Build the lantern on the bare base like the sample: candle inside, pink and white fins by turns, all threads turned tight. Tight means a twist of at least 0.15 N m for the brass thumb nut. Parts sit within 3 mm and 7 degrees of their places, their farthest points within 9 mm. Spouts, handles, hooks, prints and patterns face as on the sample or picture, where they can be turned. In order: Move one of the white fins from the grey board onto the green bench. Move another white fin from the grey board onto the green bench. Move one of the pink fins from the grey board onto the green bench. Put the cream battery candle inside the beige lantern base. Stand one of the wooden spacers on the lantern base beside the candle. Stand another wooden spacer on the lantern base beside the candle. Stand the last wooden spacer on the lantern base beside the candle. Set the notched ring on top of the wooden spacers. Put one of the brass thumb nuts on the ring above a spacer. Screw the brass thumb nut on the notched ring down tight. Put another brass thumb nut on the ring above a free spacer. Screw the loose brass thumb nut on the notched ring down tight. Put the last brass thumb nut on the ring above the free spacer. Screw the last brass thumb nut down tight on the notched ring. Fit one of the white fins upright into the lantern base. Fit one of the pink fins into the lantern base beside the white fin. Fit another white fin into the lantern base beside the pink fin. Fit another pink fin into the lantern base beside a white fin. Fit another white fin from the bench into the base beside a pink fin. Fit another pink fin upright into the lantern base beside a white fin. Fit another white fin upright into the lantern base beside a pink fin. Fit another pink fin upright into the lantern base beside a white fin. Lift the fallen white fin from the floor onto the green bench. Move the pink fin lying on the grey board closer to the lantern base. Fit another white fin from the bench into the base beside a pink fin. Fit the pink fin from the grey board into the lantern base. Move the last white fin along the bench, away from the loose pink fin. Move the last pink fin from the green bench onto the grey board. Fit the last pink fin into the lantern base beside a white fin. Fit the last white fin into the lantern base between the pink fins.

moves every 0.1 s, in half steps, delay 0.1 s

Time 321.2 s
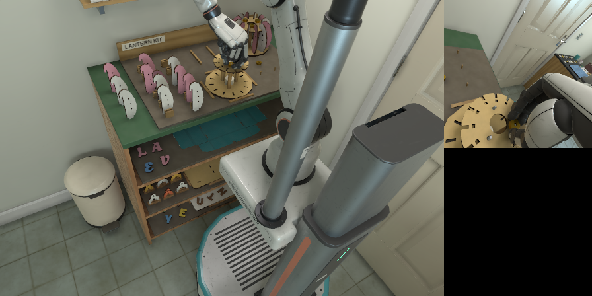C549 R518675518500600501593500463012t517548676i534580678m509583677r486561579l469559572e539572446

hold
hold
hold
R502498499500500500500
Rt515524492
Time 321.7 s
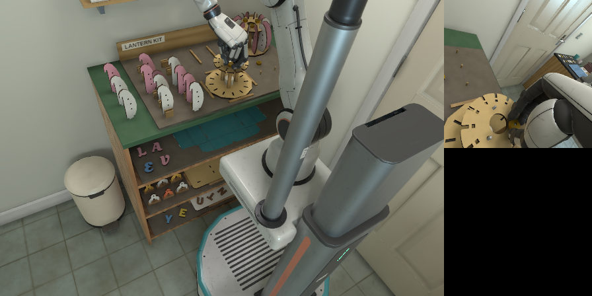C549 R518675518500600501593500463012t521548676i534580678m509583678r486561579l469559572e539572446

hold
hold
R502498499500500500500t508523492i497489496
hold
hold
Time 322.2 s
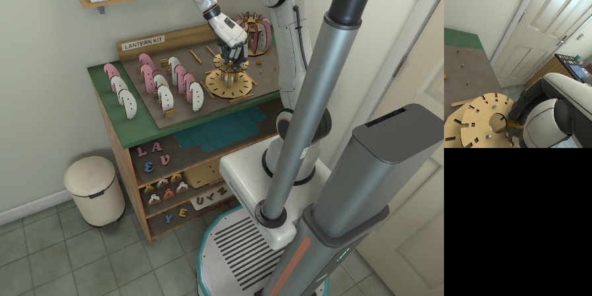C549 R518675518500600501593500464012t524548676i534581678m509582677r486561579l469559572e539572446

hold
R502498499500500500500
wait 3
Rt506523492m499490495
Rt504513496i498494498m499494497
Rt500501500i500499500m500499500
Rt500499500i500501500m501501500
Rt501498500i500502500m501502500
Rt501498500i500502500m500502500
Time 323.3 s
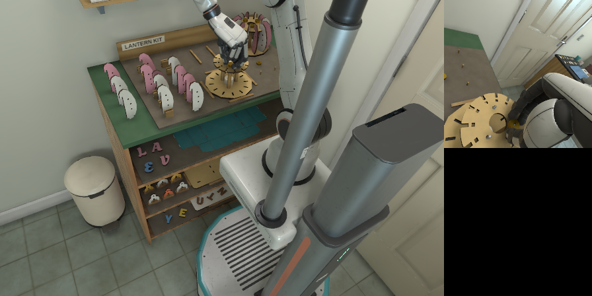C549 R518675518500600501593500464017t523545676i534583678m509584678r486561579l469559572e539572446

Rt501498500i500503500m500503500
Rt501497500i500504500m500504500
hold
Rt499500500i500504500m500503500r500498505l501498504
Rt498501500r500499505l500499505
R503498497500502500500r500495506l500498504
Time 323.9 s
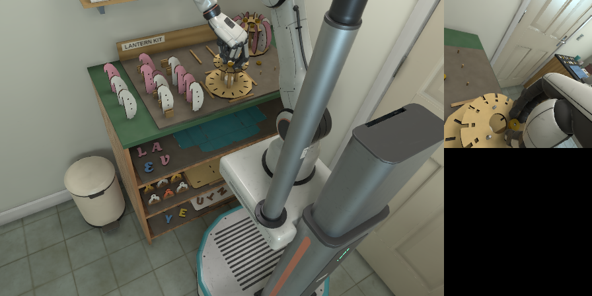C549 R518675518500600501593500464025t524543676i534588678m509589678r486560582l469558574e539572446

R505498497500504500500r500498507l501497505
R505492497500504500500t499500500r500499507l502497505
R503480497r500500506
R507470504500496500500t499499500i500501500m500501500l501500503
R516468517500484500500r500500503l500500502
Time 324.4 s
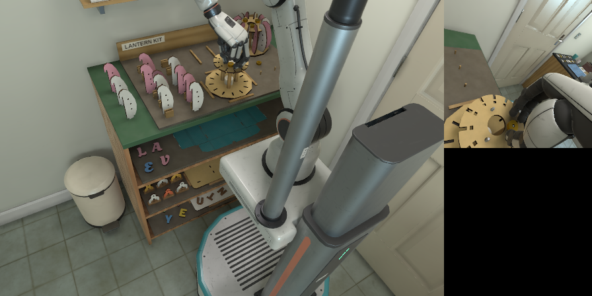C549 R518673518500600500592500462025t522543676i534589678m509589678r486557591l470555582e540571445

R530474535500470500500
R547484556500460500500m500501500l500501502
R560496570500454500500
R566506578500452500500
R566518580502450501500
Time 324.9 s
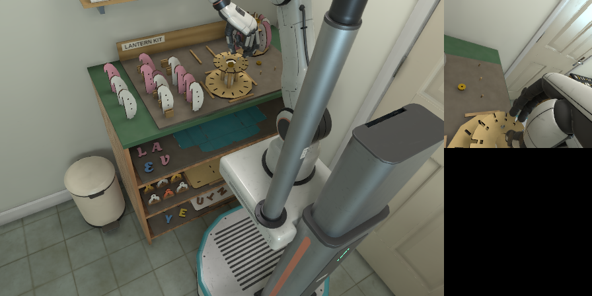C549 R529669531500600499600500494027t522542677i534590678m509591678r486557594l470556585e545569444

R562534579504450499500
R555548573504448499500
R549562565504448499500
R546570560504450501500
R545574557504450501500
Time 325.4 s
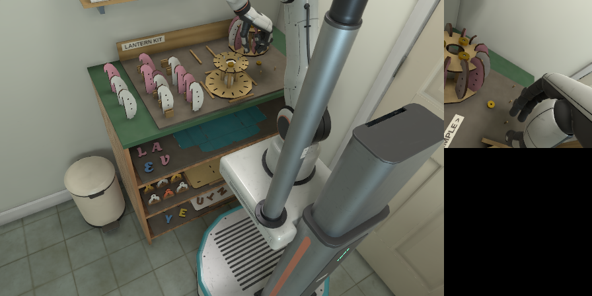C549 R544681552500600499591501541027t522542677i534590678m509591678r486557594l470556585e550571449

R543570557504454501500
R539562550504460499500
R531546539504468499500
R518530525504480501500
R511516513504490501500
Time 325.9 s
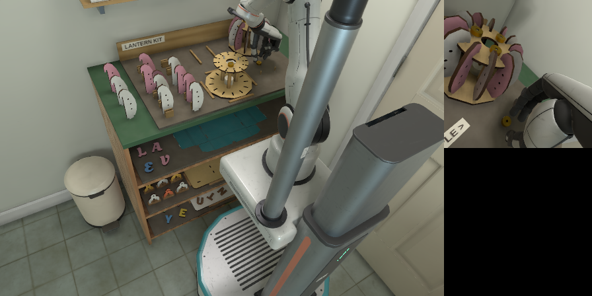C549 R554697565500600498570501571027t522542677i534590678m509591678r486557594l470556585e554574456

R505506505504496501500
hold
hold
hold
hold
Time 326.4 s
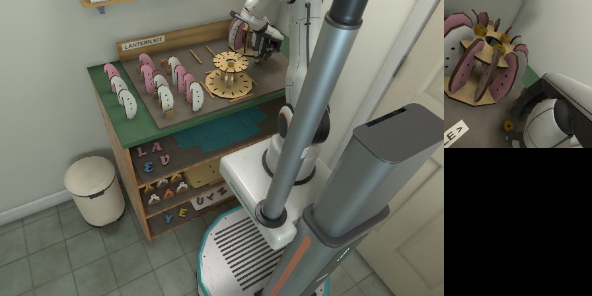C549 R555699567500600500568500573027t522542677i534590678m509591678r486557594l470556585e554575456

hold
R499502498
R496504499
R494508500502498499500
R496508499
R501510498500500500500
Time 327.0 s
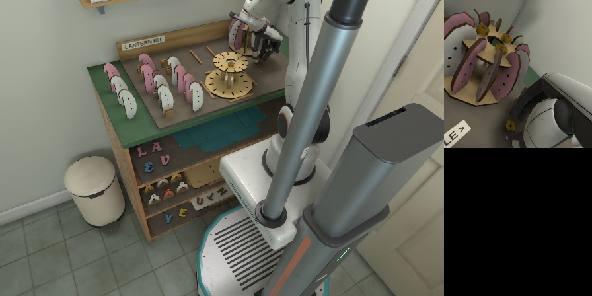C549 R553700567500600501568499574027t522542677i534590678m509591678r486557594l470556585e554575457

R502510499
R501510498
R501510498
R501508498
R501508498
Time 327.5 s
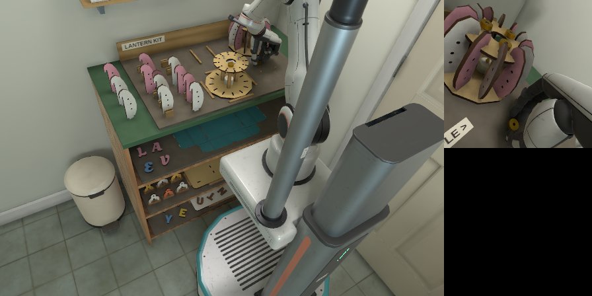C549 R554703567500600500568500574027t522542677i534590678m509591678r486557594l470556585e553576459

R501506498
R501498498
hold
hold
hold
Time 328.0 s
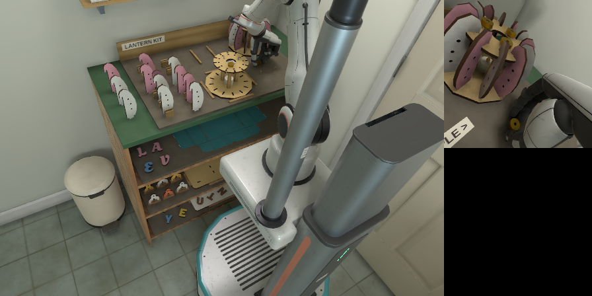C549 R553704567500600500568500574027t521542676i534590678m509591678r486557594l470556585e553577459

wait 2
R501498496t500503500i499495500m500496500
Rt500505500i499494500m500495500
Ri500494500
Rt500504500i500494500m500495500
Rt500499500i500499500m500495500
Rt500501500i500498500m500499500
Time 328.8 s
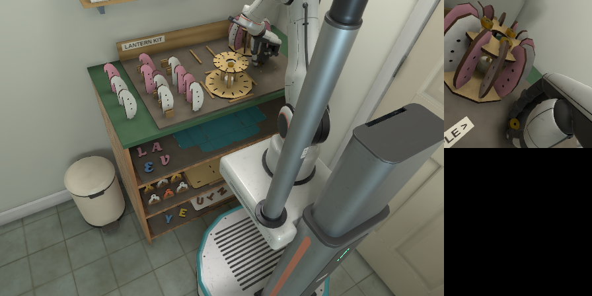C549 R553704567500600500568500574018t521546677i534584679m509585678r486557594l470556585e553576459

Rt501506499i499497499m500499499r500500499l500500499
Rt501511497i499495498m500498498r500500496l500500496
R501498498l501501496
R502492499t501511497i499494498m500495498r500500496l501501496
R502484499r500500496l501501496
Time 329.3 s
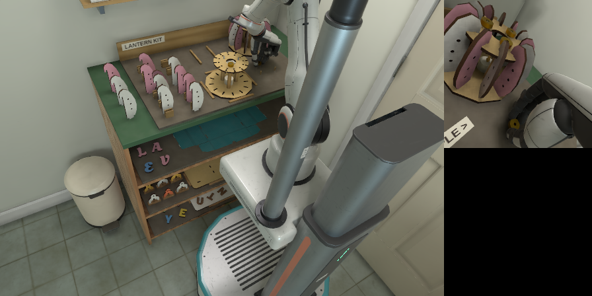C549 R553704567500600500568500574016t521547676i534583678m509585678r486557590l470556581e553576459

R501472498r500500496
R501470498r499501496l500501497
R501480498m499495498r499501496l500501497
Rt502511497r500501496l500501497
R500498500i499494498r500501496l500501497
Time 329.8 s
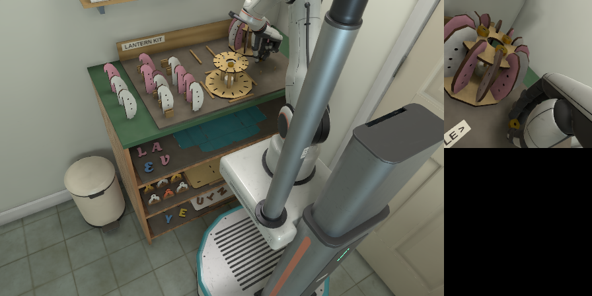C549 R554699567500600500568499574015t521547676i534583678m509585678r486558584l470558576e554575456

Rr500501497l500501497
R499494496500498500500t502512497m500494498r499501497
R493486488500494500500r499502498
R485474477500486500500i499493498
R473456460500472500500r500502499
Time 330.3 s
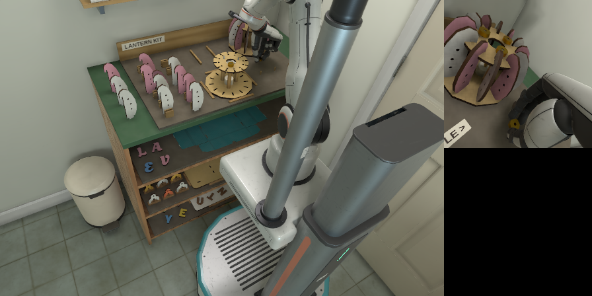C549 R552697566500600500565499576015t521547676i534583678m509585678r486560580l469559573e554572453

R462436447500462500500t502513497
R455424434499456502500
R449422428499450502500
R447422426499448502500
R445428425498448501500
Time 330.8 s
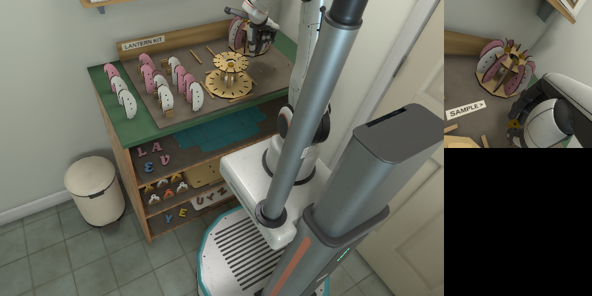C549 R541679550501600501531499595015t521548677i534582678m509584678r486561579l469559572e559561427

R446440430498450501500
R447454434498450501500
R455474443496452501500
R465494453495456503500
R477510469497468503500
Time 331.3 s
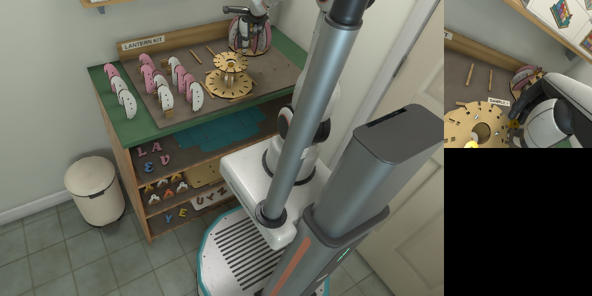C549 R528667532502600501486499599014t521548677i534582678m509584678r486561579l469559572e564559410

R489520487
R497520497497496503500
R500512500
hold
R501498498
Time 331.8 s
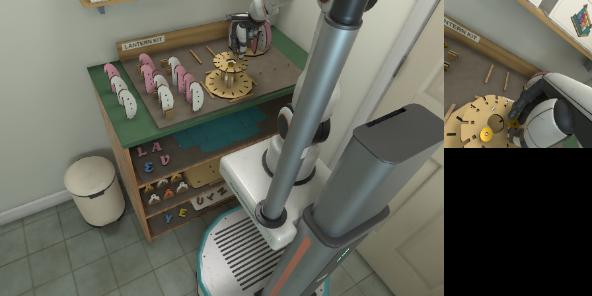C549 R526671530500600500475500597014t521548677i534582678m509584678r486561579l469559572e564559411

hold
hold
hold
R500502500
R502506501
R502508501
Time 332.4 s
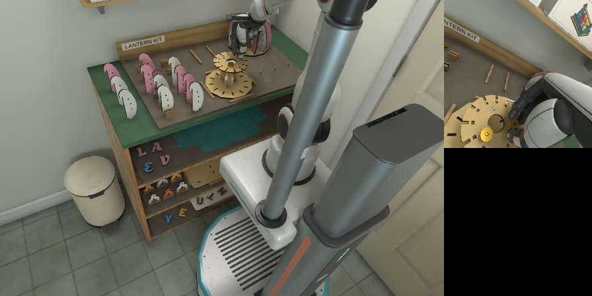C549 R526672530500600499475500597014t521548677i534582678m509584678r486561579l469559572e563559411

R500508500
R500508500
R501510498
R502510499
R501506498
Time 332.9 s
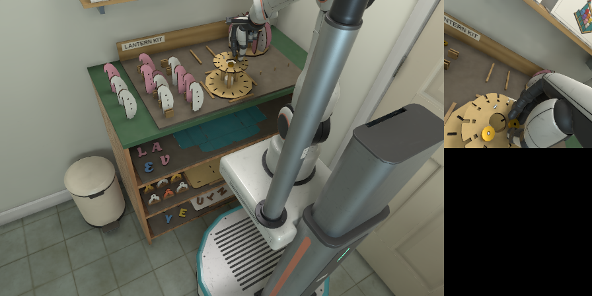C549 R526674530500600499475500597014t521548677i534582678m509584678r486561579l469559572e563559413

R501498498
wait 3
Rt503513496
hold
hold
R502502501502504501500
R504502501502508501500t503512497i498493498
R504502499501512498500
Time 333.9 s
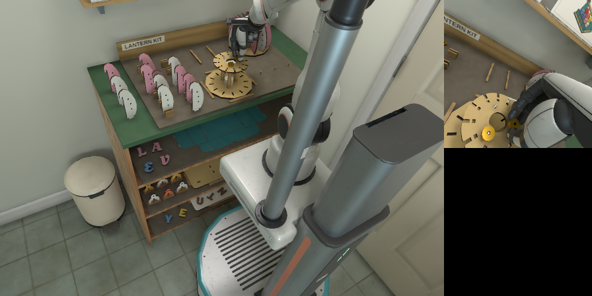C549 R526674530499600500477500597014t521548676i534582678m509584678r486561579l469559572e563559412

R502502499501518498500
R502502499500526500500
R502504499498532499500
R502504499498538499500
R502502499500544500500
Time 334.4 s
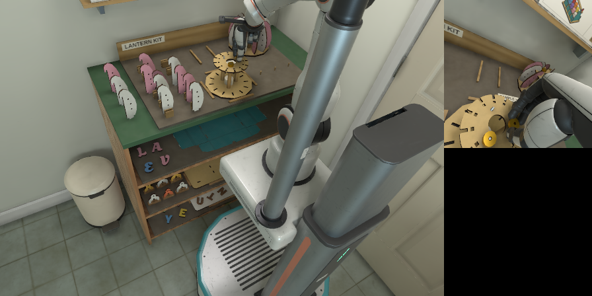C549 R526674530500600500499500600014t522548677i534583679m509584677r486561579l469559572e562559413

R502502499501556498500
R502502501501572498500
R502502501501582498500
R502502501499592498500
R502502501499600498500
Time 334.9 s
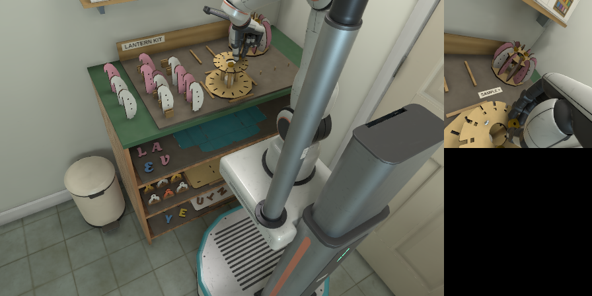C549 R526674530499600501558499581014t522548677i534583679m509583677r486561579l469559572e555560423

R502502501498604499500
R502502501498604499500
R502502501496606499500
R502502501496608499500
R502502501498608499500
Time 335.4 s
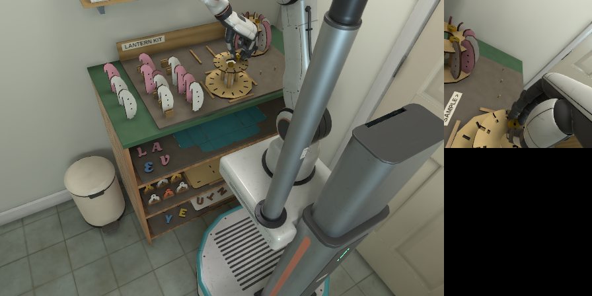C549 R526674530500600501600500498014t521547677i534582678m509583677r486561579l469559572e542571446

R502502501498606499500t502509497i499495498m500498499
R502502501498594501500t501503499i500498499m500499499
R502502501498578501500t500499500i500501500m500501500
R502500499499544502500t501498500i500501500
R502500499499516502500t501498500i500502500m500501500
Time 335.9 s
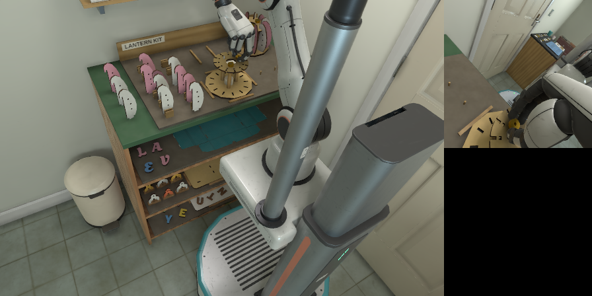C549 R526674531501600501566500425016t520546677i534583678m509585678r486561579l469559572e541582461

Rt501497500i500503500m500502500
Rt500496500i499507500m500505500r500499502l500499502
Rt500498500m500505500r500496505
R501498498500498500500i500504500m500503500r500497508l501497507
R501496498499486502500r500499505l501499505
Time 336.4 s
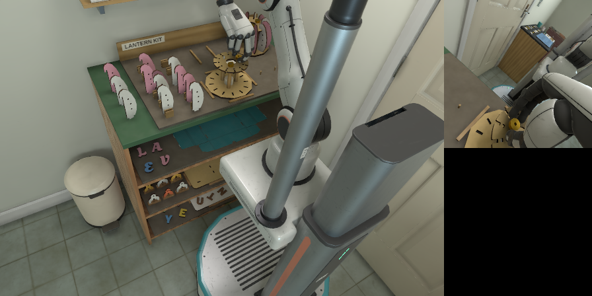C549 R526675530501600500564500423026t521542677i534590678m509590678r486558583l469558574e541582462

R501494498499468502500i500499500r500500504l502497505
R501494496500448500500r500500503l501498504
R499496496501430498500l501498504
R501498496502414499500r500500503
R501498496502400501500r500500503l500500502
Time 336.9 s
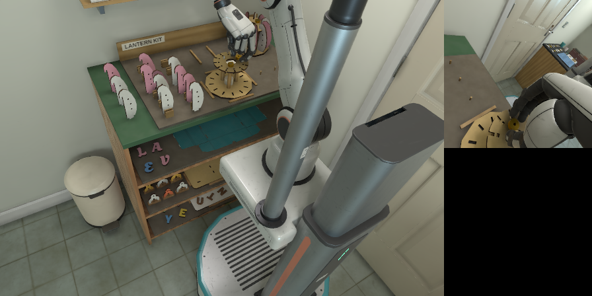C549 R526674530500600500591500459026t521543677i534589678m509590678r486557590l470554582e540574451

R501496496500396500500r500500503l500501502
R502496499501394498500r500500503
R502498499502394499500
R501498496502394501500
R503496497502398501500
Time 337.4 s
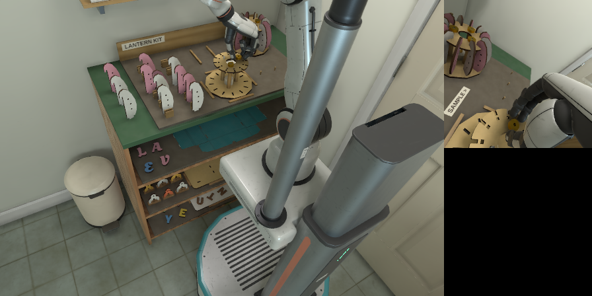C549 R526674530500600499585500553026t521543677i534589678m509590678r486557594l470555584e551562428

R503496497501404502500
R503498497503414503500
R503498497503426503500t500502500i500498500m500499500
R502498499502448501500t500505500i500494500m500496500
R504500501502468501500
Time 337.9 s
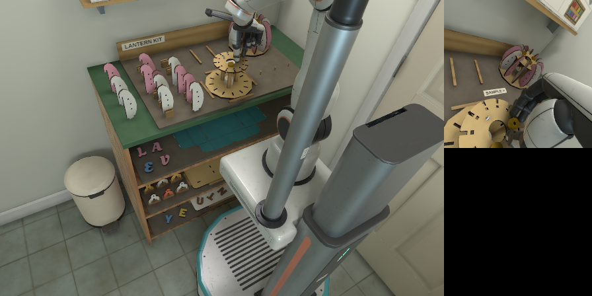C549 R526674530501600499521501598024t521543677i534588678m509590678r486557594l470555584e561559414

R502502501501492502500t500505500i500499499m500496500
R502502499501514502500t500499500m500496500
R501500498501540502500m500496501
R500500500500562500500t500499500m500496500
R500500500500578500500t500504499m500500499
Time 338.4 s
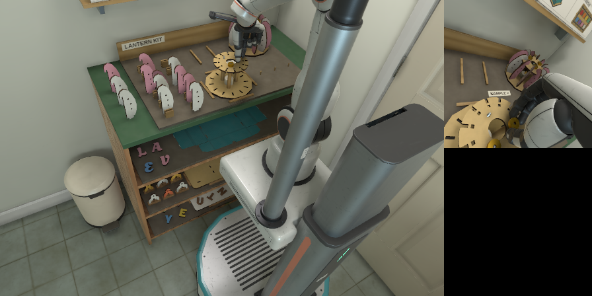C549 R526675530499600500532500595019t521546677i534587678m509584679r486557594l470555584e560559417

R500500500500590500500t501509498i499497500m500498498r500500497l500501498
R500500500499600498500t501513497i499495499m500497498r500500496l501501496
R498500501499604498500m500496498r500500496
R497500503498608499500t502513497r500500496l501501496
R499500502498610499500t503512497r500500496l501501496
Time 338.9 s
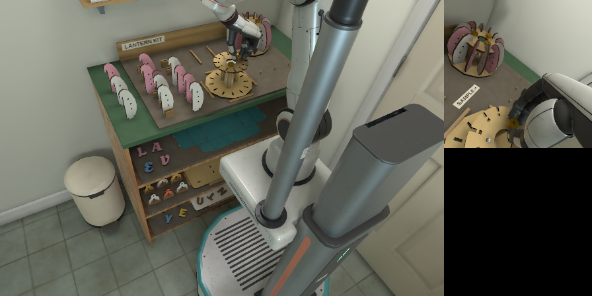C549 R526674530500600502594500535015t519548676i533586678m509583677r486557590l470556581e546566437

R501500502496612501500i499496499r500500496
R501500502496614501500r500501496l500501497
R503500503498608501500t502506498i500497499m500498499r500500499l500500499
R504500501498594501500t500501500i500499500m500499500r500500502l500500501
R504498501498568501500t500499500i500501500m500501500
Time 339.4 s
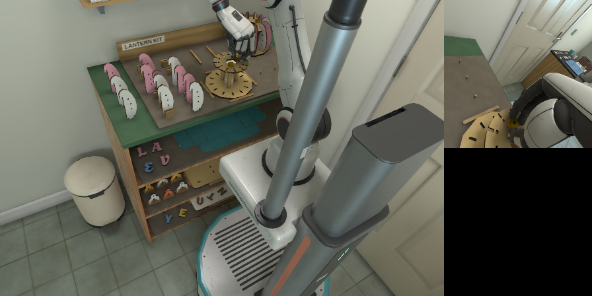C549 R525675530501600501579500439015t519548676i534586678m509583677r486558585l470557576e540580459

R504500501499536502500t501499500i500502500m500502500l500500502
Rt501499500i500503500m500503500
R502498499499500502500t501498500i500504500m500503500
Rt500498500i500502500m500503500
Ri499500500
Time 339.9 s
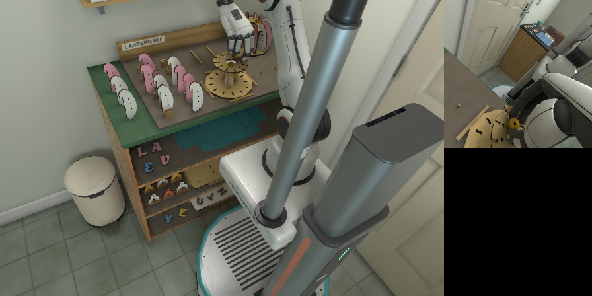C549 R526675530500600500563500422022t519545677i534589678m509586677r486557587l469557579e541582462

R501498498500492500500t501499500i500499500m500502500r500500502l501499501
R501494498500478500500t502499500m500502501r500500503l500500502
R501494498500460500500i501500500l500500502
R501496496500442500500r499500503l500500502
R501498496500424500500i500501500r499500503l500500502
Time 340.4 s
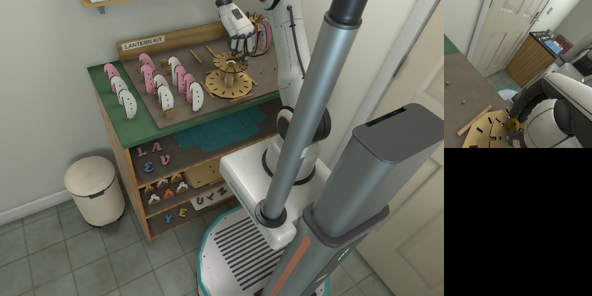C549 R526674530500600500579500438025t521543677i534589678m509589678r486557590l469557581e540578457

R501496496502406501500l500500502
R503496497502398499500r500500502l500500502
R503496497502394499500m500501500l501499501
R501498498502394499500l501499501
R501498498502394501500l501499501
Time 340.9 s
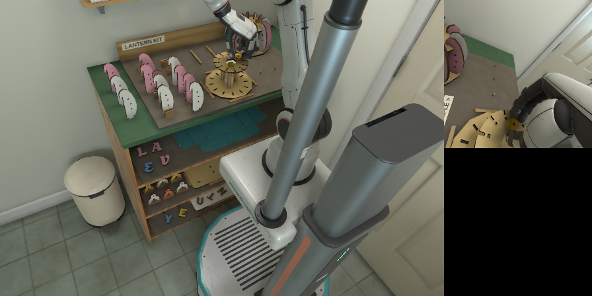C549 R526674530500600500597500523025t521543677i534590678m509590678r486557594l469556584e547565436

R501498496502396501500
R503496497502402501500
R503496497502408501500
R502498499502418501500
R502498499501432502500t501504500i500497500m500496500
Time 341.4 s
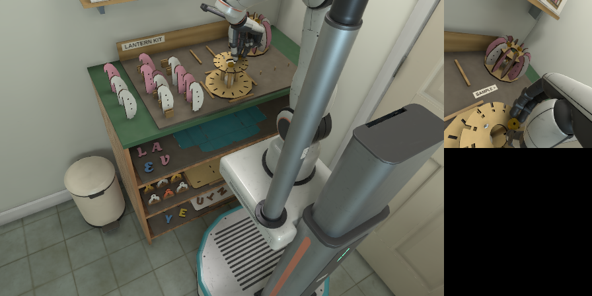C549 R526674530501600499540501592026t521543677i534590678m509590678r486557594l470556584e560559417

R502500499503456503500t501506500i500496500m500495500
R504500501503478503500i500496500m500495500
R502502501501500502500t500505500i500495500m500495500
R502500501499524502500t500500499i500495500m500495500
R501500498500550500500t500502500i500499500m500499500
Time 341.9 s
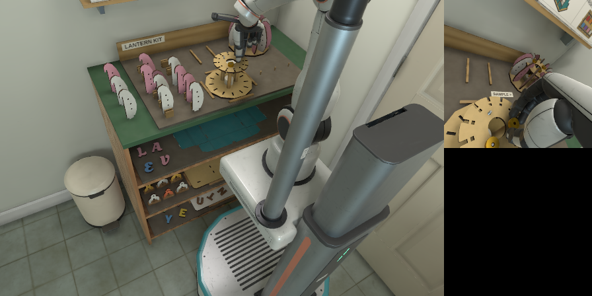C549 R526674530500600500516500599016t521547677i534585678m509584678r486557594l470556584e561559414

R501500498500570500500t501506498i499499499m500499499r500500499l500500499
R500500500501586498500t501511497i499497498m500497498r500500496l500500497
R500500500499594498500t501513496i499495498m500495497l501501496
R500500500499600498500r500500496l501501496
R501500502498606499500i499495499r500500496l501501496
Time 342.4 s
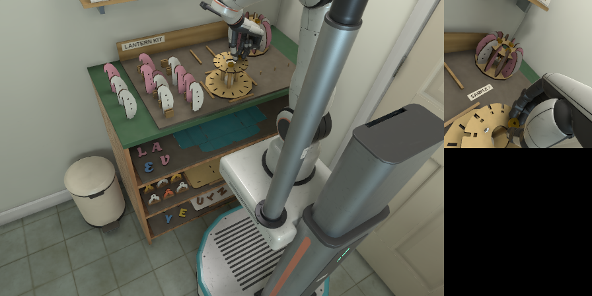C549 R526674530499600501578500563014t521549676i534585678m509583677r486557590l470556581e551563429

R499500502498608499500r500500496
R502498501498612499500r500501496l500501497
R502500501496614499500t502512497r500501496l500501497
R502500501496612501500t502510498m500497499
R502500501498602501500t501504499i500498499m500499499r500499500l501500500
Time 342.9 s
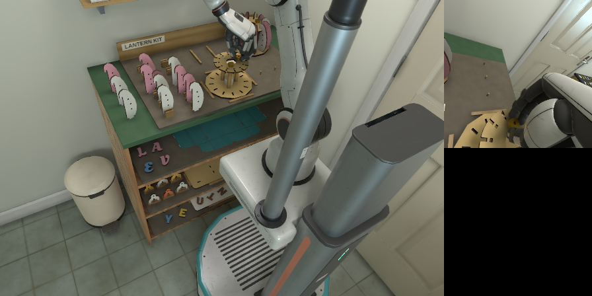C549 R525675530501600501594500465014t521549676i534585678m509583677r486558584l470558576e540576454

R504498499498588501500t500499500i500501500m500501500r500499502l500499502
R502498499498556501500m500501500
Rt500499499i500502500m500502500
R501500498499504502500t500498500i500503500m500503500r500500501
Rt500497500i500504500m500504500
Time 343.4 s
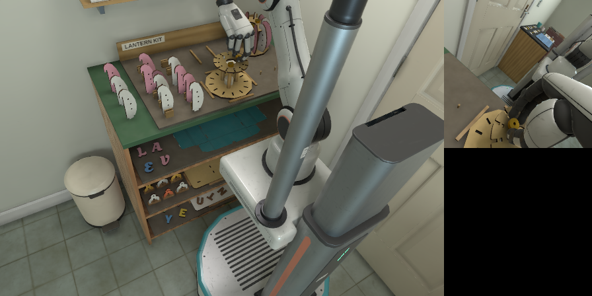C549 R525675530501600500563500423019t520546677i534586678m509585677r486557586l469557577e541582462

Rl501500500
R502498499500498500500m500502500r500500502l501500502
R502496499500486500500t501500500r500500503
R501494498500472500500t501500500m500501500l500500504
R501494496502452501500r500500503
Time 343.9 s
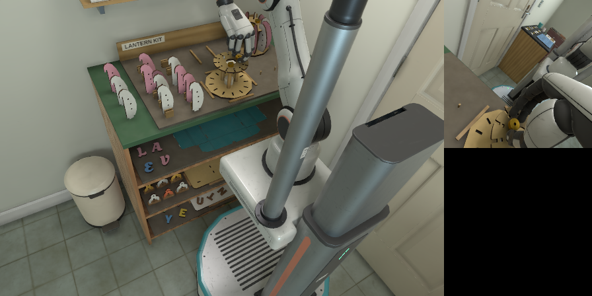C549 R526674530500600500569500427025t521543677i534590678m509589677r486557589l470557579e540581460

R501496496502434501500r500500503
R501496496500416500500r500500503l500500502
R503496497501402498500r499500503
R503498497502396499500l500499502
R501498496502394501500
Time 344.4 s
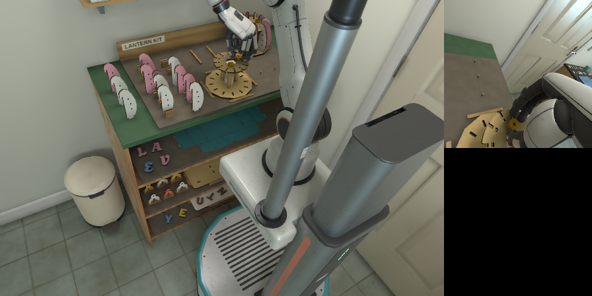C549 R526674530500600500600500492025t521544677i534590678m509589677r486557593l469557583e543569443

R502496499502394501500l501499501
R502496499502394499500
R503496497502400501500
R501498496502402501500
R503498497504410501500
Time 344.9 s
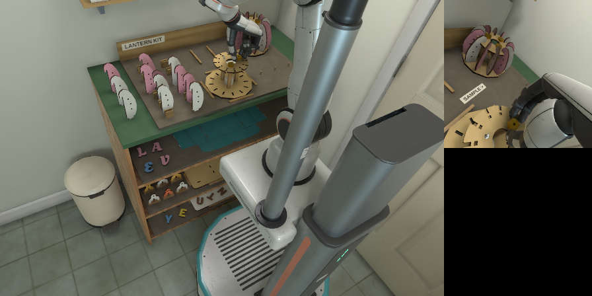C549 R526674530500600499562501578025t521544677i534590678m509589677r486556594l470556584e557560421

R503498497501424502500t500501500i499499500
R502498499501444502500t500505500i499495500m500496500
R504500501503462503500
R502500501503486503500t500505500i500495500m500496500
R502500499502510501500t500500499i500500499m500496501
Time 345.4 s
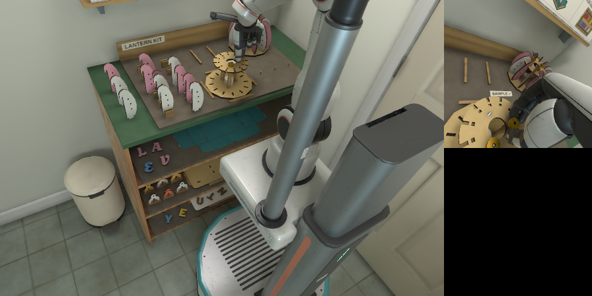C549 R526674530500600500511500599018t521547677i533587678m509586678r486556594l470556584e562559413

R501500498500536500500m500496501
R500500500500558500500m500495500
R500500500500576500500t501504500i500497500m500499499
R500500500500590500500t501508499i499495500m499498498r500501497l500500498
R500500500498598499500t501513497i499493499m499496497r500500496l501500496
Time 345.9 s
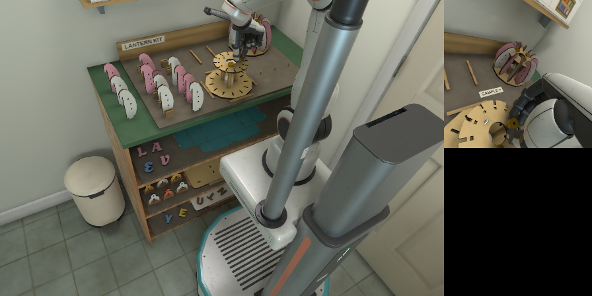C549 R526674530499600501556500583017t521547676i534586678m509584679r486556594l470556584e556560422

R499500502498604499500r500500496l501501496
R499502502498606499500t502513496r500500496l501501496
R499502502496610499500r500500496l501501496
R501500502496612499500t503512497r500501496
R501500502496614499500r500501496l500501497
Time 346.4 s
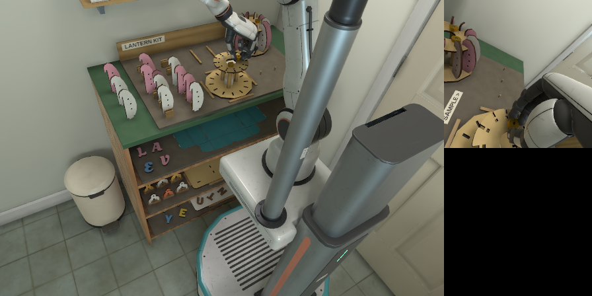C549 R526674530500600501600500499014t520548676i533585678m508583677r486557587l470557578e542571445

R502500501498610501500t502508498i500496499m500498499r500500498
R502502501498598501500t501502500i500499500m500499500r500500501l500500501
R504500501498576501500t500499500i500501500m500501500r500499503
R504500501498542501500t500499500i499502500
Rt500498500i500503500m500502500r500500501
